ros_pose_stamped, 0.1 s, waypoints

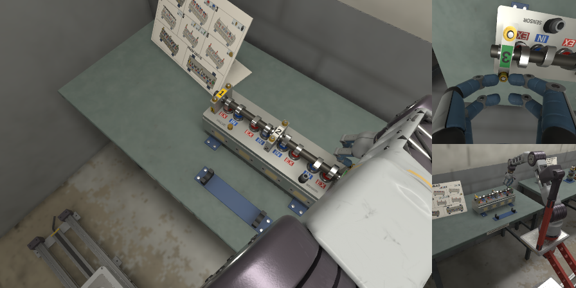R 951 -116 1061, 19 3 -98, -17 99 0, 13, tips 18 -15 131, 18 14 131, -18 14 131, -18 -14 130. Base. Camera 558 0 1639, 31 29 -91, 65 -76 -1
pose: {position: {x: 0.9511, y: -0.1159, z: 1.0613}, orientation: {x: -0.083, y: 0.992, z: 0.007, w: 0.098}}
gripper: {position: 0.0131}
thumb: {thumb_x: 0.0183, thumb_y: -0.0147, thumb_z: 0.1307}
index: {index_x: 0.0184, index_y: 0.0144, index_z: 0.1308}
middle: {middle_x: -0.0184, middle_y: 0.0144, middle_z: 0.1308}
ring: {ring_x: -0.0184, ring_y: -0.0143, ring_z: 0.1305}
base: {forward: 0.0000, left: 0.0000, turn_left: 0.000}

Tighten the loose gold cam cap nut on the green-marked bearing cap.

pose: {position: {x: 0.9491, y: -0.1098, z: 1.0598}, orientation: {x: -0.243, y: 0.965, z: 0.024, w: 0.098}}
gripper: {position: 0.0058}
thumb: {thumb_x: 0.0183, thumb_y: -0.0126, thumb_z: 0.1307}
index: {index_x: 0.0184, index_y: 0.0108, index_z: 0.1304}
middle: {middle_x: -0.0184, middle_y: 0.0079, middle_z: 0.1308}
ring: {ring_x: -0.0184, ring_y: -0.0078, ring_z: 0.1305}
base: {forward: 0.0000, left: 0.0007, turn_left: 0.000}
